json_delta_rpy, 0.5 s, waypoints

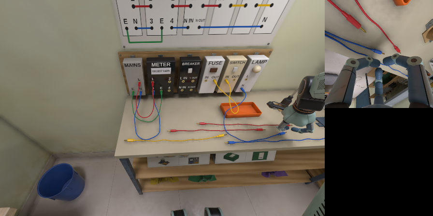R 385 -369 59, 8 -33 -94, 20 -92 34, 12, tips 0 -5 134, 16 9 132, -16 9 133. Base. Camera 75 205 535, 70 -4 -72, -6 -100 0

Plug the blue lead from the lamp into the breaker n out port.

{"arm": {"position": {"x": 0.0, "y": 0.1, "z": 0.0}, "grip": 0.19, "thumb": {"thumb_x": 0.0, "thumb_y": 32.8, "thumb_z": -31.6}, "index": {"index_x": 0.2, "index_y": 0.2, "index_z": 0.2}, "middle": {"middle_x": -0.2, "middle_y": 0.1, "middle_z": -0.5}}, "base": {"forward": 0.2, "left": 0.0, "turn_left": 0.0}}
